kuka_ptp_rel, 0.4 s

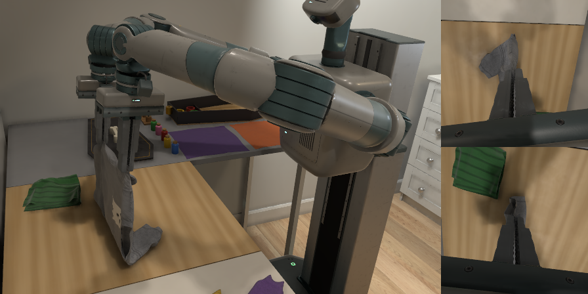R joints 108 29 -96 89 -79 91 -31, 665 -142 957, 9 0 -100, -100 -1 -9, 4. L joints 115 26 -98 89 -74 90 -18, 654 117 1003, 12 1 -99, 98 18 12, 4. Torso joints 554. Base. Camera 804 915 1423, -38 -82 -42, -92 40 6

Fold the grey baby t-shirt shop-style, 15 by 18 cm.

R: PTP_REL {A1 -0.23, A2 1.82, A3 -1.10, A4 5.47, A5 -0.75, A6 -2.28, A7 3.52}
R: GRIP(2.6)
L: PTP_REL {A1 -0.19, A2 2.36, A3 -0.33, A4 8.17, A5 -2.26, A6 -2.59, A7 5.60}
L: GRIP(0.0)
SET_torso({t1 1.3})
